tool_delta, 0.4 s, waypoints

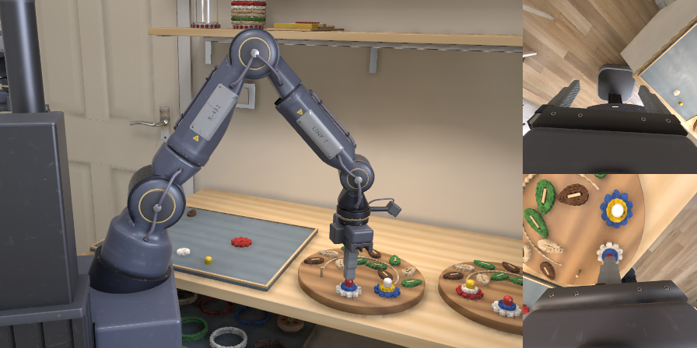R 198 515 1008, 1 100 0, 22 0 -98, 0. L -593 292 1270, 0 100 0, 97 0 23, 110. Base. Camera 582, 0 28 96, 100 -2 0

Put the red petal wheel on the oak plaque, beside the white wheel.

R461428481500499464540 L500501499 B500500500
